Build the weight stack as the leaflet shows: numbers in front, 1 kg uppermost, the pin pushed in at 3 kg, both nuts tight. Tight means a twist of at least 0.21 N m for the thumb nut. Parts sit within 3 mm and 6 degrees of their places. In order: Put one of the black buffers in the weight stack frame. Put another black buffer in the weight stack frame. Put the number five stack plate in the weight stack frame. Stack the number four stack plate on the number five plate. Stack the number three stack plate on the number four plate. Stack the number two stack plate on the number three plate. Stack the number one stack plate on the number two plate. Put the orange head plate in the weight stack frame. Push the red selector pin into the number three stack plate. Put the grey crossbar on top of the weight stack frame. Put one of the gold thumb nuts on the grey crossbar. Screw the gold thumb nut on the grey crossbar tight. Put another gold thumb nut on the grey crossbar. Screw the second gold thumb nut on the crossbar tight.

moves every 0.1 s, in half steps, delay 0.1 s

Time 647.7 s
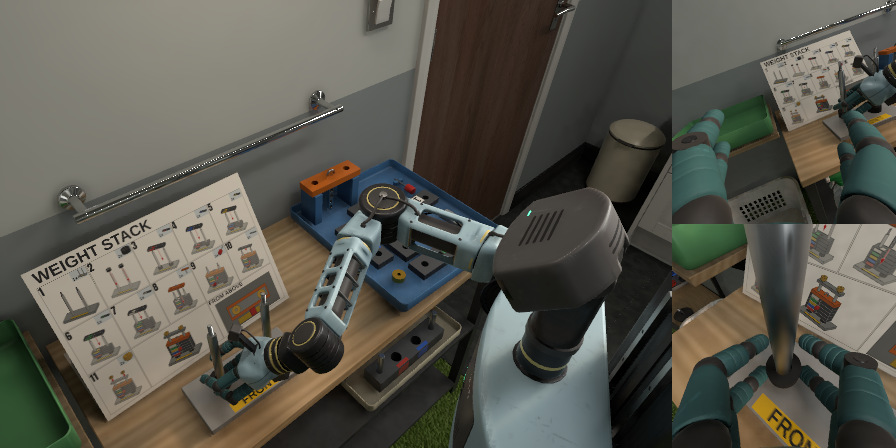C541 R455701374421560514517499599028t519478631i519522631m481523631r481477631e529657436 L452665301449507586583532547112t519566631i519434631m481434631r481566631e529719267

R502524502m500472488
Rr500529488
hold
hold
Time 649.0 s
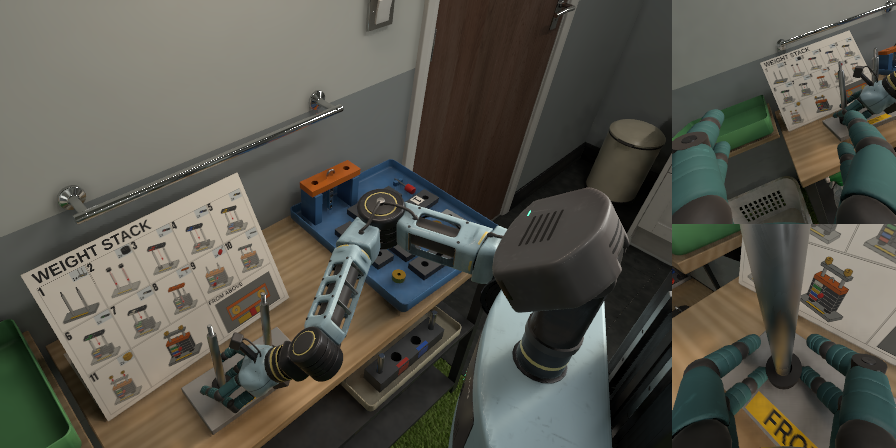C541 R455706374421560514517500599044t519470631i519530631m481524630r481476629e528660436 L452665301449507586583532547112t519566631i519434631m481434631r481566631e529719267

Rm500489497r500512496
Rm500490497r500511497
Rm500491498r500510497
Rm500492498r500509498
R508496499m500494499r500508498
R520486497m500494499r500507499e502488506
R536474495m500496499r500506499e503482508
R552460492m500497500r500504500e507474512
R558456492m500502501r500498501
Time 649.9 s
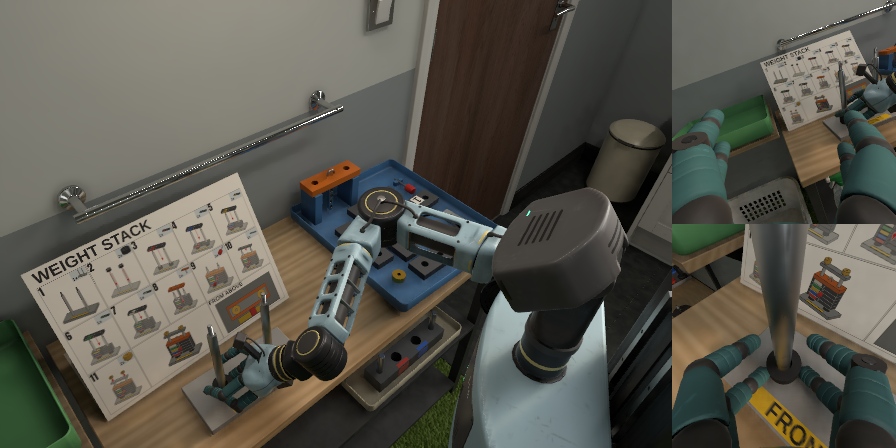C541 R457704374421560513516500599044t519470631i519530631m481522630r481479629e529658437 L452665301449507586583532547112t519566631i519434631m481434631r481566631e529719267

R552460492m500508502r500492502
R536472495m500508501r500491502
R520484499m500506501r500493501
hold
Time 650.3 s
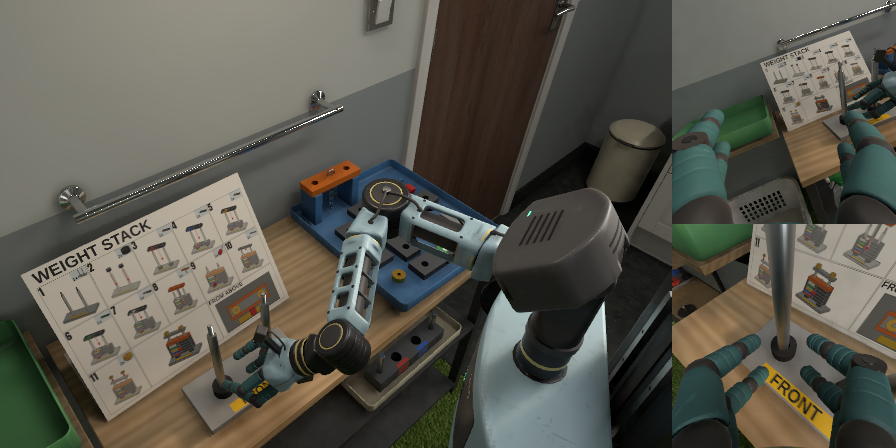C541 R466698373421559513516500599044t519470631i519530631m481526631r481474631e530655438 L453665301449507586583532547112t519566631i519434631m481434631r481566631e529719267

R504498500m500502500
hold
Rr500499500
hold
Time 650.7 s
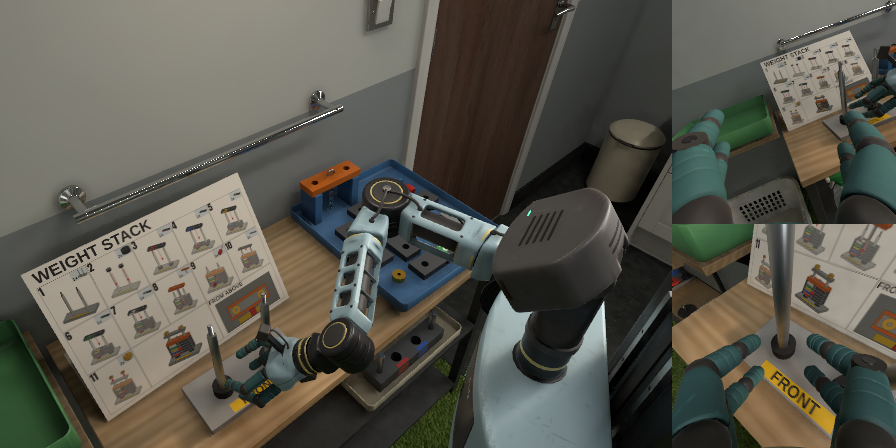C541 R467697372421560513516500599044t519470631i519530631m481529631r481471631e530654438 L452665301449507586583532547112t519566631i519434631m481434631r481566631e529719267

R502494502 L502494500
R502484502e500486502 L502484500e500486500
R502472502e500472502 L502472500e500472500
R502460502e500458500 L504458502e502458502
R502448502e500452500 L504448502e500450500
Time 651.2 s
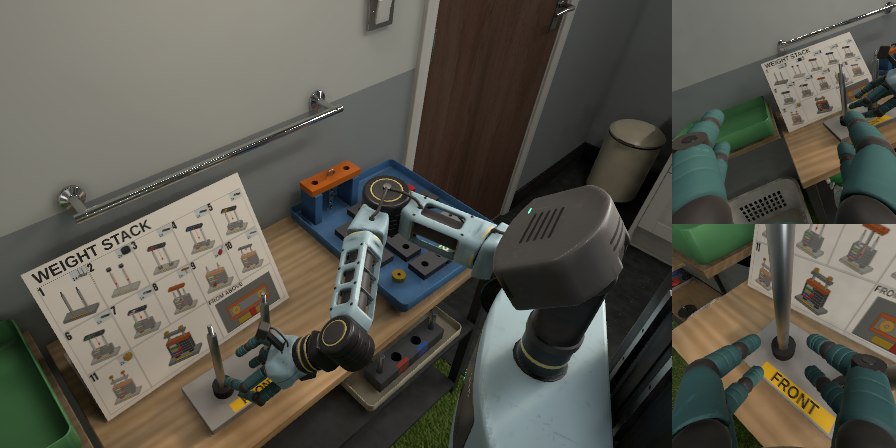C541 R466695372421560513517500599044t519470631i519530631m481530631r481470631e530652438 L452663301449507586583532547112t519566631i519434631m481434631r481566631e529717267

R502436500e500444500 L502436502e494444496
R502436500e500444500 L502436502e494442496
R502438500e500442500 L502438502e494444496
R502446502e500448500 L502444502e498448500
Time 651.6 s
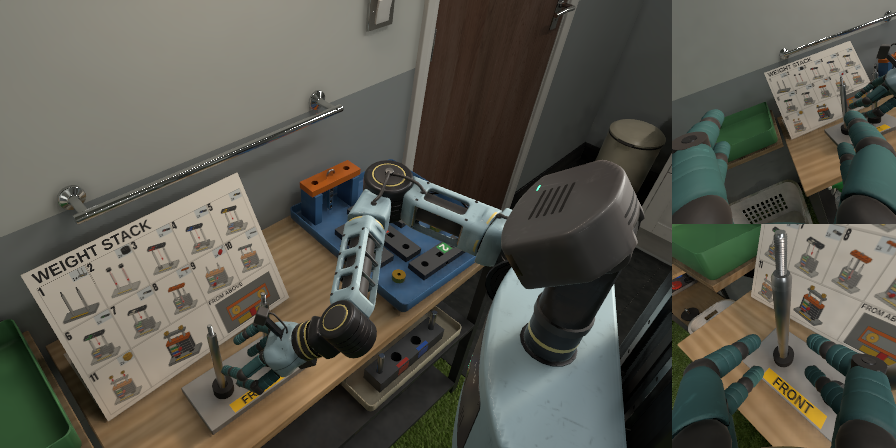C541 R466685372421560514517500599044t519470631i519530631m481530631r481470631e530643438 L452654301449507586583532547112t519566631i519434631m481434631r481566631e528708266

R502446502e500448500 L502446500e498448500
R502446502e500448502 L502446500e500448500
R502444500e500448500 L504444500e500446498
R502446500e500448500 L504446502e500448500
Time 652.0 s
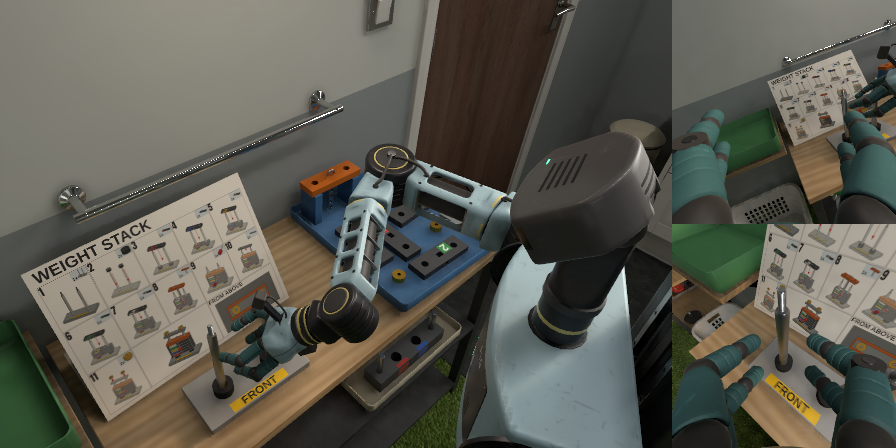C541 R466676373421560514517500599044t519470631i519530631m481530631r481470631e530634438 L452644301449507586583532547112t519566631i519434631m481434631r481566631e528699266

R502450500e500450500 L502448502e502450502
R502450502e500448500 L502448502e500448502
R502448502e500448502 L502446502e500446500
R504446502e500448502 L504446502e500446500
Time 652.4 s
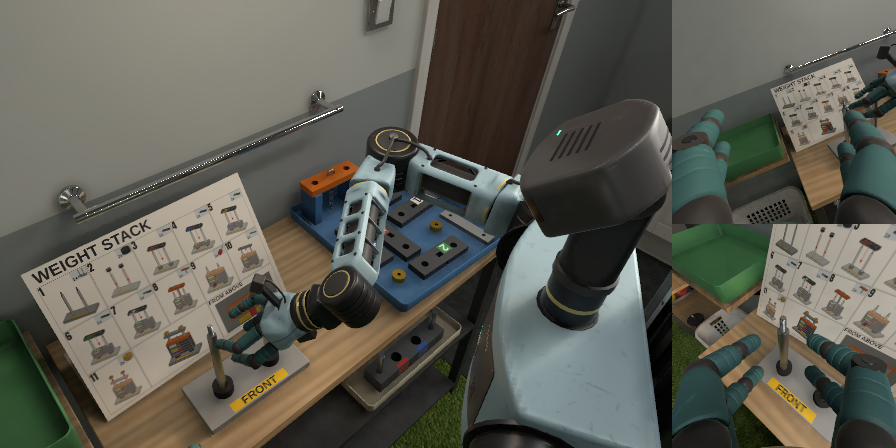C541 R466667372421560513517500599044t519470631i519530631m481530631r481470631e530625438 L452635301449507586582532547112t519566631i519434631m481434631r481566631e528690266

R504444502e500446500 L504444502e498446500
R504446502e500448500 L502446500e500448500
R502446502e500448500 L502446500e500448500
R502446500e500448500 L502446500e500448500
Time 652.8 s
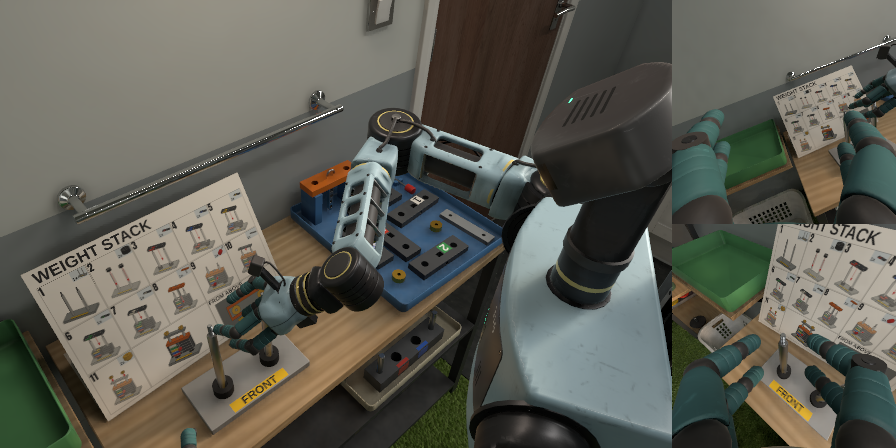C541 R467658372421560514517500599044t519470631i519530631m481530631r481470631e530616438 L453626301449507586583532547112t519566631i519434631m481434631r481566631e528681266

R502446500e500448500 L502446502e500448500
R502448500e500448500 L504448502e500448502
R502456502e500452500 L504454502e504450504
R502466502e500460500 L504466502e508458505
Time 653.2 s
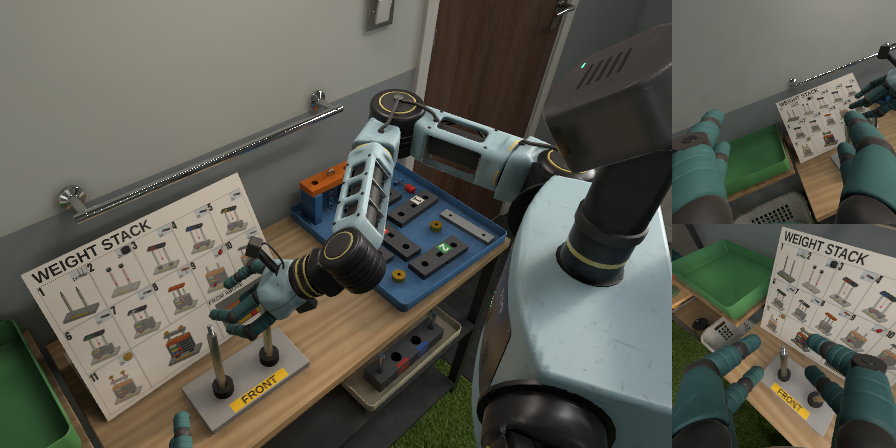C541 R466649372421560513517500599044t519470631i519530631m481530631r481470631e530607438 L452617301449507586583532547112t519566631i519434631m481434631r481566631e528672266

R502480502 L502478502e506474504
hold
hold
hold
